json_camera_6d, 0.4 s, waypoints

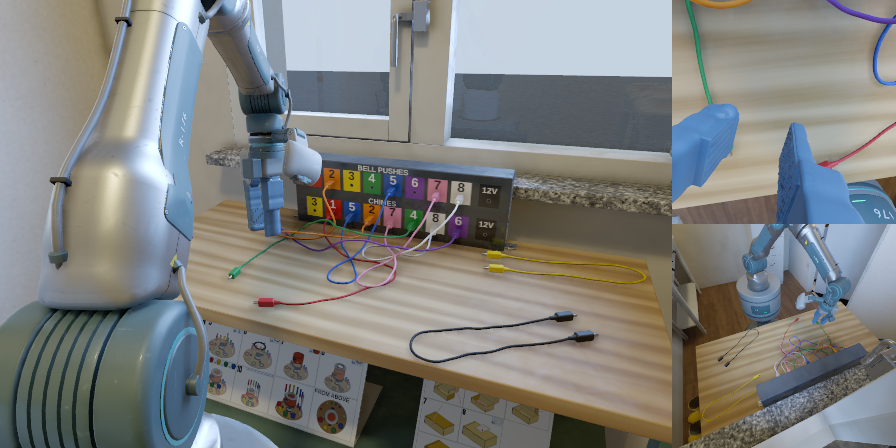R -124 10 906, 3 98 18, 69 11 -71, 34. Base. Camera 460, -3 -91 -40
{"arm": {"position": [-0.124, 0.010, 0.906], "rotation": [0.720, -0.148, 0.679, 0.694, 0.108, -0.712], "gripper": 0.034}, "base": [0.000, 0.000, 0.000]}

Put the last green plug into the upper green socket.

{"arm": {"position": [-0.179, 0.043, 0.909], "rotation": [0.389, -0.257, 0.885, 0.903, -0.085, -0.421], "gripper": 0.034}, "base": [0.000, 0.000, 0.000]}
